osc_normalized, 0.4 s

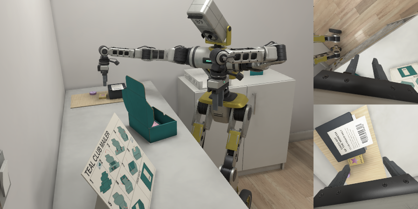R 198 -718 931, 5 -4 -100, 80 60 1, 97. L 527 194 1037, 0 0 -100, 100 -6 0, 40. Base. Camera 1691 635 1534, -78 -50 -37, -52 85 -5

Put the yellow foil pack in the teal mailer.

[-0.145, -0.308, -0.180, -0.013, -0.005, -0.011, -0.76, 0.000, 0.000, 0.000, 0.000, 0.000, 0.000, 0.28, 0.000, 0.000, 0.000]
